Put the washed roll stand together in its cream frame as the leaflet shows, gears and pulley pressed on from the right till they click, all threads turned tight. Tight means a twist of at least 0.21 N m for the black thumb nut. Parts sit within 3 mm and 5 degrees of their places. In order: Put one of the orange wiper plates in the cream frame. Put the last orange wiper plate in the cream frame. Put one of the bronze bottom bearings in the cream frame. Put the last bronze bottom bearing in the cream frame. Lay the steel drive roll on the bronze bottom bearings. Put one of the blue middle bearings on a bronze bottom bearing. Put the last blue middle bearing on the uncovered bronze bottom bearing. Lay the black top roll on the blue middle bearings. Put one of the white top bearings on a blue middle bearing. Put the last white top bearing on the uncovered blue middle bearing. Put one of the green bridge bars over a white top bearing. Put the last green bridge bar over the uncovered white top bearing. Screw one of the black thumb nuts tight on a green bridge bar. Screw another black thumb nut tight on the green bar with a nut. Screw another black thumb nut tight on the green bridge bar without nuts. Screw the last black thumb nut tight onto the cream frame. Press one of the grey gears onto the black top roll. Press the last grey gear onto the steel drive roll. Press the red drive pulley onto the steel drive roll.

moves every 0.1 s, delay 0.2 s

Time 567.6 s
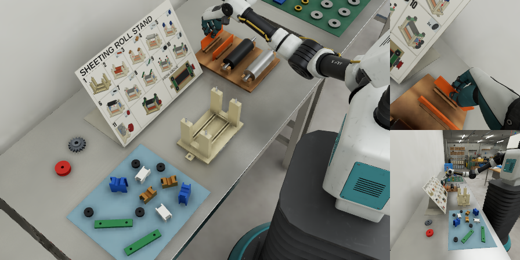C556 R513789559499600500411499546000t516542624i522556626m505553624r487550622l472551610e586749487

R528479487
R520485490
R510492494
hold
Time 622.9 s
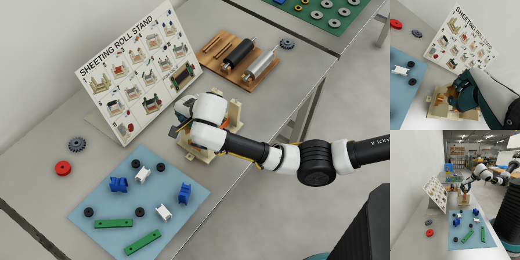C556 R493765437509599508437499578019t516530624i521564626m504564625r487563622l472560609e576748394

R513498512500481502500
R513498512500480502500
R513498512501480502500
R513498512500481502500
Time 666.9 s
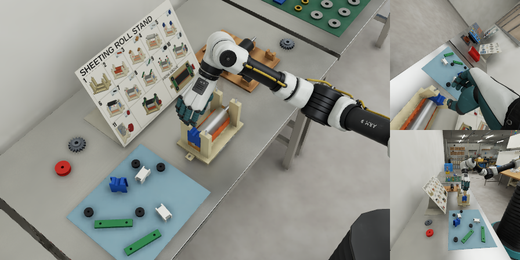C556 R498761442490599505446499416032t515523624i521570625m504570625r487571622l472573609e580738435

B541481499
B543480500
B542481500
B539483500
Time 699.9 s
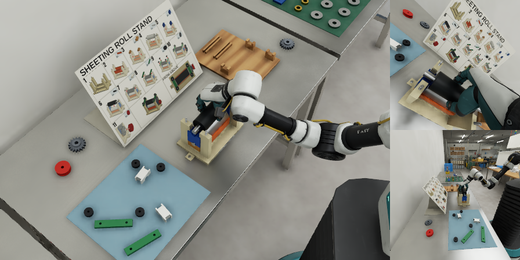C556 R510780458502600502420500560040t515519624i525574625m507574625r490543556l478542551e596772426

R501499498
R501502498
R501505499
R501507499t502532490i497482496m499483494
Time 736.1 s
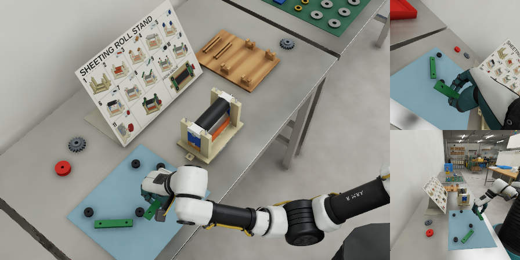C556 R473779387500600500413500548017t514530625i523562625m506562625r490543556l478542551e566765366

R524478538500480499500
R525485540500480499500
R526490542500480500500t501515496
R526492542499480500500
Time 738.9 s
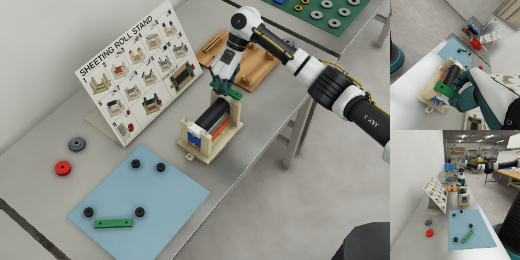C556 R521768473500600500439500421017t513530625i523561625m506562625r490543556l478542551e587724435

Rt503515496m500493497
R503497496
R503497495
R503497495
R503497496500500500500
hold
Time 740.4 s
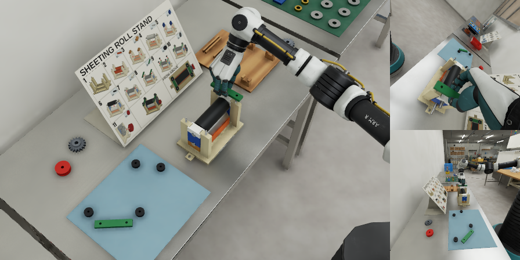C556 R522768473500600500438500421017t514530625i523562625m506562625r490543556l478542551e588725435

hold
R502498497
R503498497
hold
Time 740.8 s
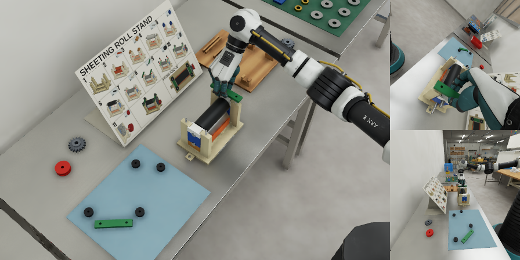C556 R521769473501600500438501421017t514529625i523561625m506562625r490543556l478542551e586725435

R503498498
hold
R502498498
R501498498
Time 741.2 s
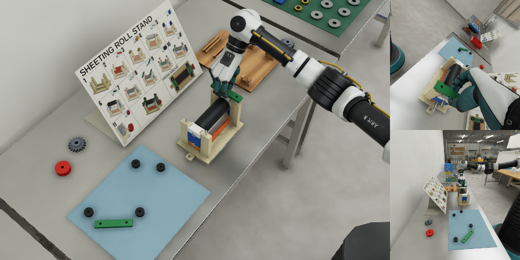C556 R522770473501600500438501421017t514530625i523562625m506562625r490543556l478542551e587725435

R501499497
R502499496
Rt500515496i500492498
hold
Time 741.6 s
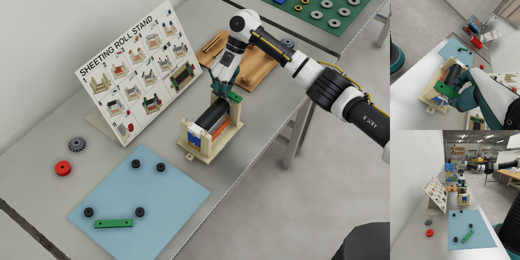C556 R521770473501600500438501421017t514529625i523561625m506562625r490543556l478542551e586725435

hold
R502503497
R502508497t501512497i499495498m500495498
Rt500504499i499498499m500498499
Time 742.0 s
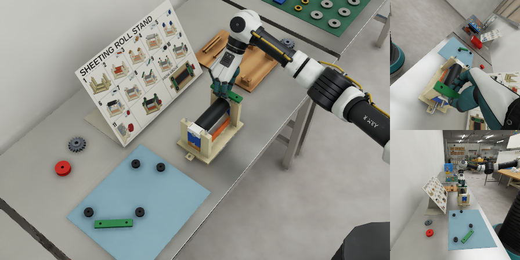C556 R522771473501600500438501422017t514529625i525561625m506562625r490543556l478542551e586725435

R502501498t500499500i500501500m500501500
Rt500497500i500503500m500503500
Rt500495500i500505500m500505500
Ri500507500m500506500r500498504l501498502
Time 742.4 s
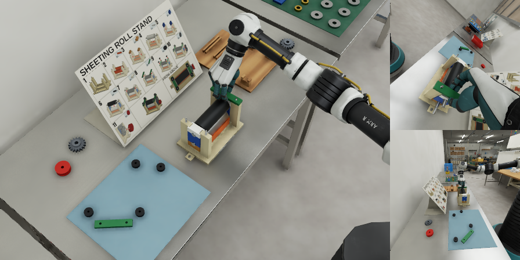C556 R521773473501600500438501421021t514527625i525563625m506563625r490543556l478542551e586726434

Rt501498499l501498505
Ri499503500r500498507l500499504
R502496497t501500500r500500504l500499502
R502489497t501500500r500500502l500500502
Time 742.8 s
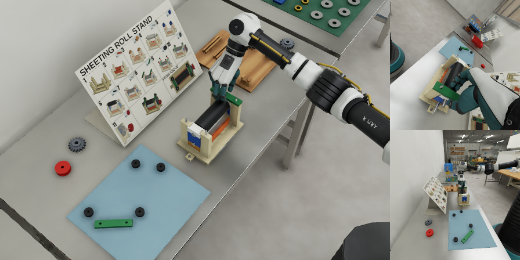C556 R522773473501600500438501421030t514524624i524569625m506569625r490541560l479540555e586726434

R502482497r500500502
R502479497r500500502
R502480497r500500502l500500502
R502487498r500500502
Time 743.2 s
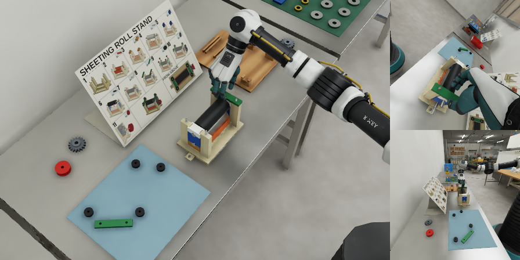C556 R522768473501600500438501421030t515524624i524570625m506569625r490541564l478540557e587724435

hold
Rr500499501l501500501
hold
R502498497
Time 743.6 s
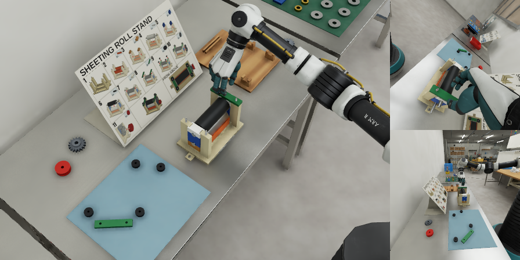C556 R522765473501600500438501421030t515524624i524570625m506569625r490540566l478539559e586723435

hold
hold
hold
B505496500
B515488500
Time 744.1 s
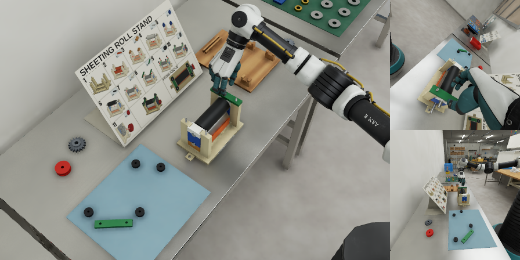C556 R522765473501600500438501421030t515524624i524570625m506569625r490540566l479540559e587723435

B525479501
B533471501
B540466501
B543464501
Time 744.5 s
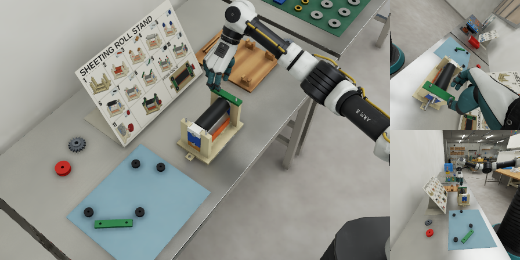C556 R512765480501600500438501421030t515524624i524570625m506569625r490540566l479540559e576723443

B544462502
B542464501
B537468501
B530474501
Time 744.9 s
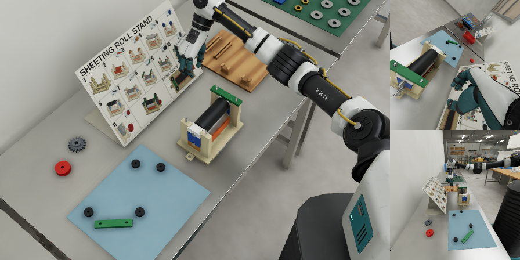C556 R491766496501600500439501421030t515524624i524570625m506569625r490540566l479540559e557723458

B522481501
B512490500
hold
hold
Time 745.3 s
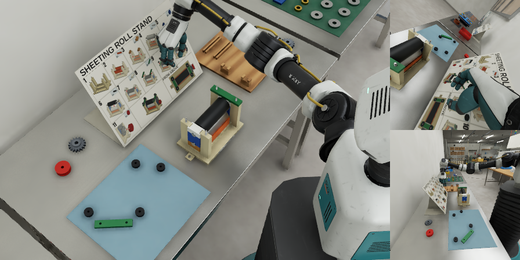C556 R480766504502600500439501421030t515524624i524570625m506569625r490540566l479540559e547723467

R505497495
hold
hold
hold
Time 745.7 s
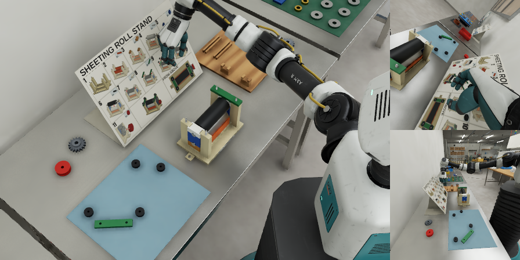C556 R482765503501600500439501421030t515524624i524570625m506569625r490540566l479540559e547723467

R501498498
hold
hold
hold
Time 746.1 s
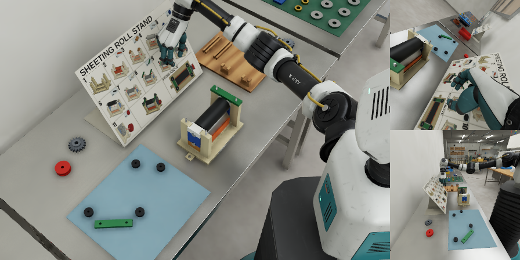C556 R481765504501600500439501421030t515524624i524570625m506569625r490540566l479540559e547723467

hold
R497500486500498500500t500498500i500502500m500502500
R492502472500496500500
R487504457500494500500i500501500
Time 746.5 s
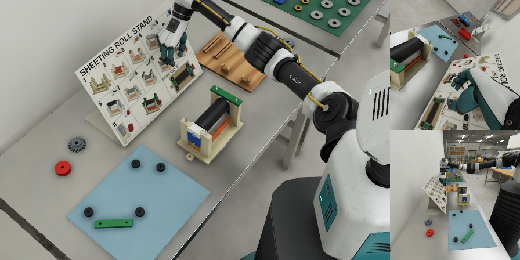C556 R481765502501600500439501421031t515524624i524570625m506570625r490540566l479540559e547724467

R485505450500492501500
R483506445500491501500
R482507445499491500500
R481507445499492500500
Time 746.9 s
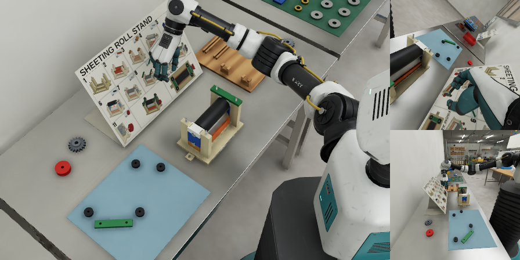C556 R475768484501600501448501415034t515522624i524571625m507571625r490540566l479540559e552730467

R481507445499492500500
R481506445500491501500
R481506446500491501500
R482506446500491500500
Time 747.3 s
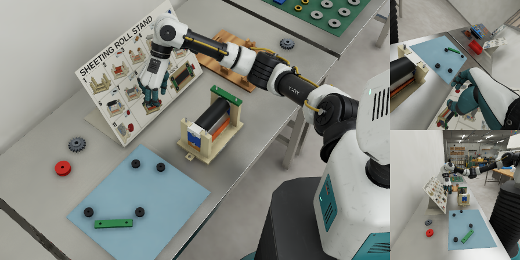C556 R467772462501600500458501409034t515522624i524571625m507571625r490540566l479540559e547740460

R481506446500492500500
R481506446500492500500
R482506447500491501500
R482506446500491501500
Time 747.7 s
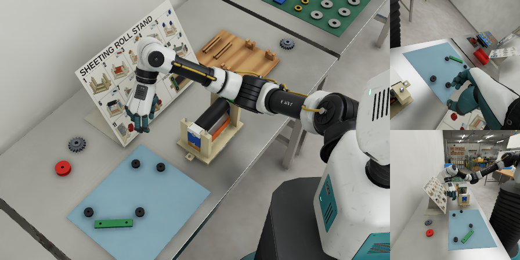C556 R460775440501600500469501405034t515522624i524571625m507571625r490540566l479540559e537749446

R482507446500491500500
R482506446500491500500
R482506446500491500500
R481506446500492501500
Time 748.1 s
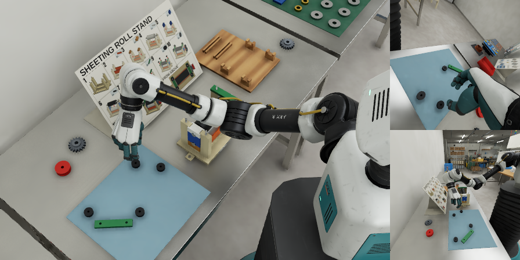C556 R452778419501600500482500402034t515522624i524571625m507571625r490540566l479540559e526755427

R482507446500492501500
R482506446500492501500
R482506447500491500500
R483506450500492500500
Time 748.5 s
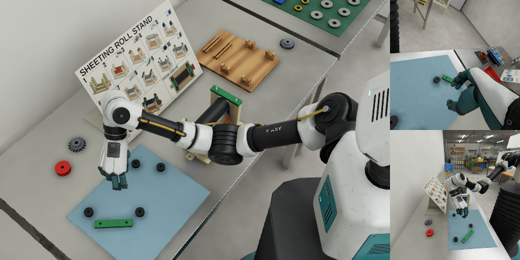C556 R445782397500600500494500400034t515522624i524571625m507571625r490540566l479540559e517754408

R485508456500493501500
R490512469500495501500
R495515482
R499511493
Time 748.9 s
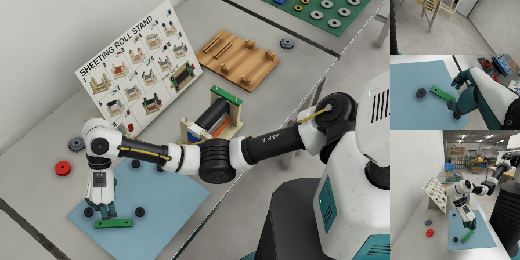C556 R439786379500600500504500400034t515522624i524571625m507571625r490540566l479540559e511749394

hold
hold
hold
hold
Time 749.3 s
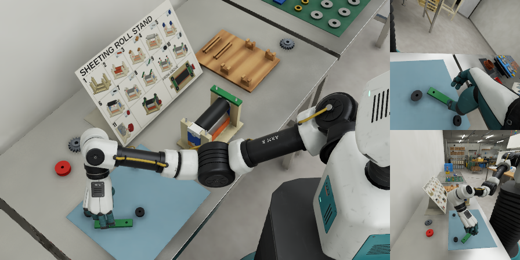C556 R438789378500600500504500400034t515522624i524571625m507571625r490540566l479540559e511749393

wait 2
R501498499501499500500
R501500499
R500510500
R500522501
R500530501
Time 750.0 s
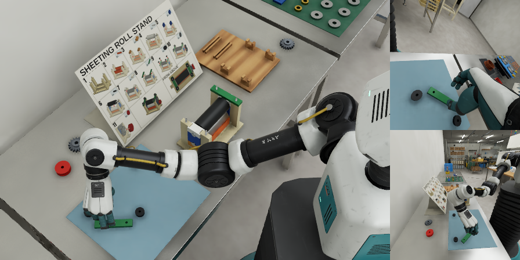C556 R438790378500600500505500400034t515522624i524571625m507571625r490540566l479540559e511748393

R501530500
R501525499
R501517499
R501508499
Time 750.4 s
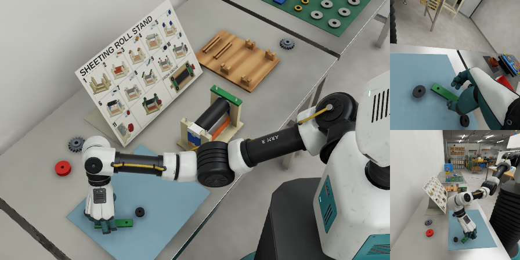C556 R438802378501600500505500400034t515522624i524571625m507571625r490540566l479540559e511748393

hold
hold
Rt500505500i500495500m500496500
hold
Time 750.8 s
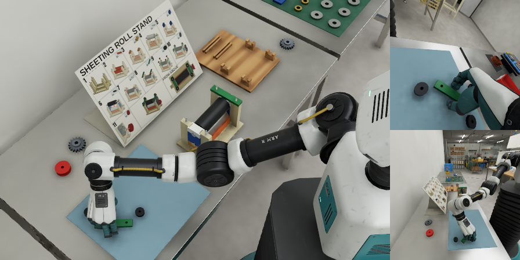C556 R438805378500600500505500400034t515522624i524571625m507571625r490540566l479540559e510747393

Ri500495500m500496500
R501500500t500504500i500494499m500496500
Ri500493499m500496500
Rt500501500m500496500
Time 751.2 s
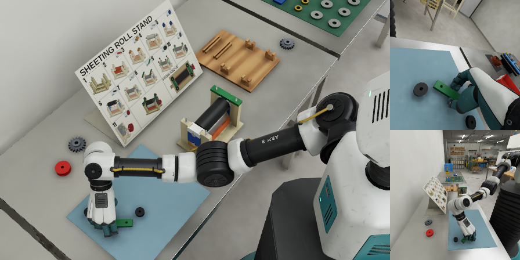C556 R438805378500600500505500400025t515527624i524569626m506566625r490540566l479540559e510747393

Rt500498500i500495500m500496500
R502500499500499500500t500501500i499500500m500499500
Rt500507498i499498499m500498499r500500498l500500499
Rt501514497i499497499m499496498r500500497l500500497
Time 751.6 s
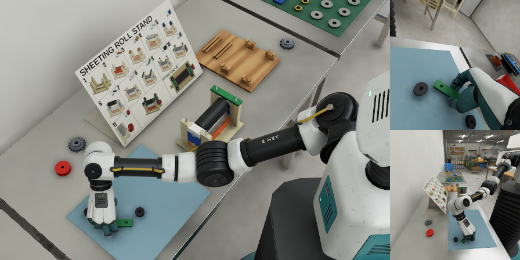C556 R438805378500600500505500400020t515528624i524563625m507563625r490540566l479540559e510747393

Rt501514496i499495498m499495497r500500497
Ri499494499m500494498r500500497l501501498
Ri499493498m500493498r500500497l501501498
Rt501512497r500500497l501501498
